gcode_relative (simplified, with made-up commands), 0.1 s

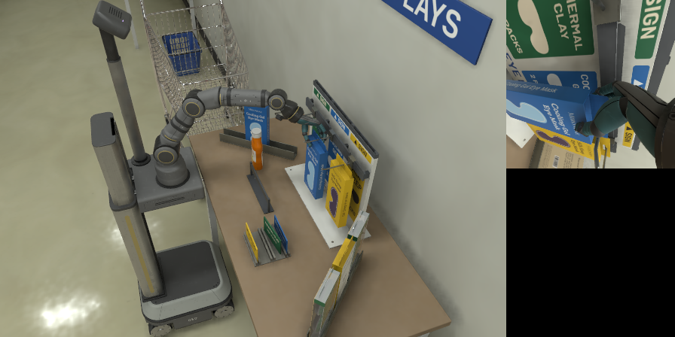R 591 -284 323, 5 -62 -79, 100 3 5, 33, tips 12 15 105, 20 61 106, 5 62 105. Base. Camera 23 -1406 1344, 20 71 -68, 95 -30 -3

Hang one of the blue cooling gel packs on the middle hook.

G91 G1 X-0.6 Y0.4 Z2.1 A0.2 B-2.8 C2.2 S42.8
M100 (thumb) -0.2 -1.2 0.0
M100 (index) 0.0 1.9 0.0
M100 (middle) 0.0 1.4 0.0
